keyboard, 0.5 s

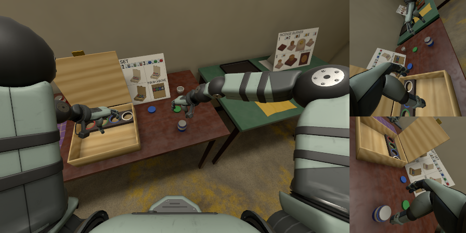R 27 508 412, 0 100 0, -77 0 63, 72, tips 13 -3 105, 20 82 106, 5 82 105, -9 34 56. L -276 466 309, 1 100 0, -56 0 -83, 72, tips 13 3 105, 20 -82 106, 5 -82 105, -8 -34 56. Base. Head 0 53. Camera 1492, 0 80 60, 100 0 0

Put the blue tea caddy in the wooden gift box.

R> d12 f73 w11 q13 L> d1 f1
